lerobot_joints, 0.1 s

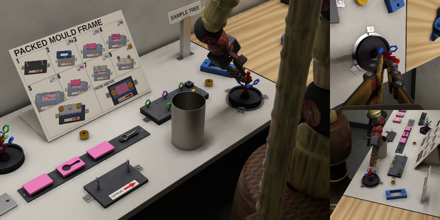R joints 3 9 55 86 -67 39 42, 572 -189 921, 15 -59 -80, 17 -78 60, 7. Torso joints 268. Camera -471 653 1739, 71 -38 -59, -48 -88 -1
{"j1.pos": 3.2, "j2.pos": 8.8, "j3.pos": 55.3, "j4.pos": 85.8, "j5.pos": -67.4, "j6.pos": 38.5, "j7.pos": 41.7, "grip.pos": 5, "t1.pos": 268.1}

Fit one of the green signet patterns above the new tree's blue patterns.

{"j1.pos": 3.3, "j2.pos": 8.9, "j3.pos": 55.0, "j4.pos": 85.9, "j5.pos": -66.9, "j6.pos": 38.2, "j7.pos": 41.1, "grip.pos": 0, "t1.pos": 268.0}
